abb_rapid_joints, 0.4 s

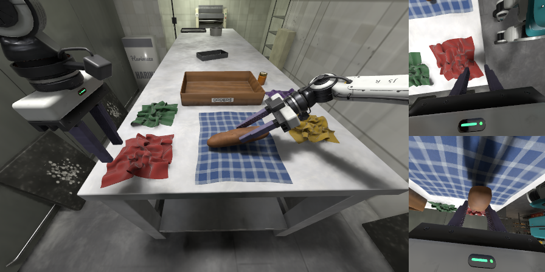R joints -66 133 49 86 -16 55 -89, 512 -137 86, -1 76 -65, -100 -2 0, 51. L joints 133 54 -112 118 118 -91 -30, 369 231 167, 0 0 -100, -100 0 0, 45. Torso joints 397. Base. Head 0 45. Camera 152 0 429, 71 0 -71, 0 -100 0
T_ROB_R: MoveAbsJ [-66.5,133.5,48.6,85.8,-16.3,54.5,-89.2], vmax, fine, tool0;
T_ROB_R: g_MoveTo 51.1;
T_ROB_L: MoveAbsJ [132.8,53.8,-112.0,117.7,117.6,-91.0,-30.5], vmax, fine, tool0;
T_ROB_L: g_MoveTo 44.7;
Set_torso [397.2];
Set_base [0.0,0.0,0.0];
Set_head [-0.1,44.9];

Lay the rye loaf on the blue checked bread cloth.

T_ROB_R: MoveAbsJ [-66.4,134.5,41.7,83.7,-3.6,55.2,-101.1], vmax, fine, tool0;
T_ROB_R: g_MoveTo 44.7;
T_ROB_L: MoveAbsJ [132.8,53.9,-112.0,117.8,117.6,-91.0,-30.4], vmax, fine, tool0;
Set_head [-0.2,44.9];
